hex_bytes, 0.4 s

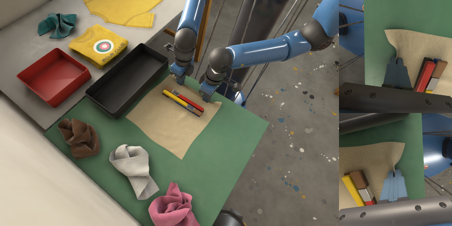R 55 690 523, -1 100 -2, 61 2 79, 2. L 163 690 437, -2 100 -2, -62 -2 -79, 2. Base. Camera 1503, 1 88 47, 100 -1 0

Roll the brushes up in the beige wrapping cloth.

8017C07557CA80B801F687FF82974E84180B7FEF67800800800
